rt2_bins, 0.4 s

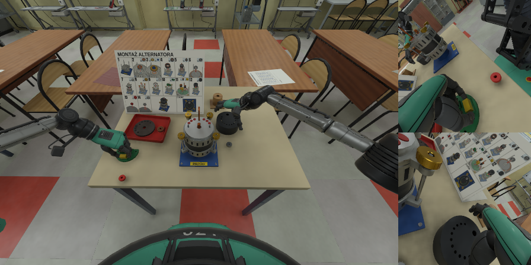R 575 -136 872, 0 0 -100, 77 64 0, 96, tips 15 -31 112, 21 124 112, 4 125 114, -13 125 110, -29 118 91. L 399 312 846, -1 0 -100, 1 100 0, 16, tips 16 -25 125, 15 -70 125, 6 -43 74, -10 -41 66, -21 -39 60. Base. Head 0 48. Camera 104 0 1365, 63 0 -78, 0 -100 0

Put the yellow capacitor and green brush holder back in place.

0 128 127 118 128 128 128 0 128 128 128 128 128 128 128 128 128 128 128 128 128 128 128 128 128 128 128 128 128 255 128 126 127 128 131 128 128 128 128 128 128 128 128 128 128 128 128 128 128 128
